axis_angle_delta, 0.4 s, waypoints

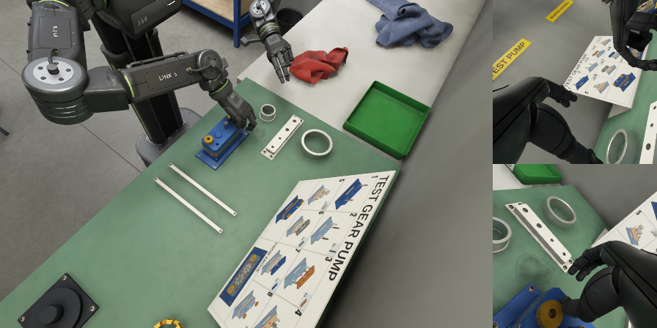R 514 -94 92, 0 0 -100, 99 17 0, 30, tips 11 24 103, 20 66 105, 5 67 105, -8 34 56, -18 33 50. L 540 71 165, 67 -20 -72, -47 64 -61, 80, tips 13 7 104, 20 -85 106, 5 -86 105, -9 -34 55, -19 -34 49. Base. Camera 779 -466 690, -25 40 -88, 80 59 4

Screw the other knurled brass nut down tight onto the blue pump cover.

right position: -1.7 0.4 -0.1; rotation: -0.36 0.09 0.93 0.2; gripper: 4.2; thumb: -0.4 -1.3 0.1; index: 0.0 0.0 0.0; middle: 0.0 0.0 0.0; ring: 0.0 0.0 -0.1; little: -0.1 0.0 0.0
left position: -0.1 0.0 0.0; gripper: 7.9; thumb: 0.0 0.1 0.0; index: 0.0 0.1 0.0; middle: 0.0 0.0 0.0; ring: 0.0 0.0 0.0; little: 0.0 0.0 0.0
